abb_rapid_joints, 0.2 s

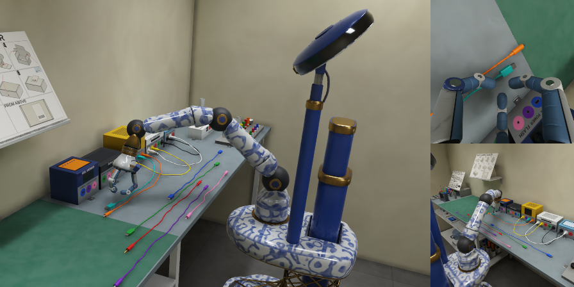R joints -12 41 23 66 6 59 0, 594 341 850, 8 42 -90, 89 38 26, 24, tips 0 -20 133, 18 10 133, -17 10 133. Torso joints 331. Base. Camera -182 1572 1573, 29 -90 -33, -94 -34 8
MoveAbsJ [-11.7,41.4,23.3,65.6,5.5,59.3,-0.4], vmax, fine, tool0;
g_MoveTo 24.2;
Set_thumb [0.0,-20.0,132.8];
Set_index [17.8,10.3,133.2];
Set_middle [-17.2,9.6,132.8];
Set_torso [330.7];
Set_base [0.0,0.0,0.0];

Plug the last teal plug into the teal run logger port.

MoveAbsJ [-11.8,42.7,23.2,66.7,6.8,57.5,1.7], vmax, fine, tool0;
g_MoveTo 24.4;
Set_thumb [0.0,-19.7,133.0];
Set_index [18.5,10.6,133.0];
Set_middle [-17.0,10.2,133.2];
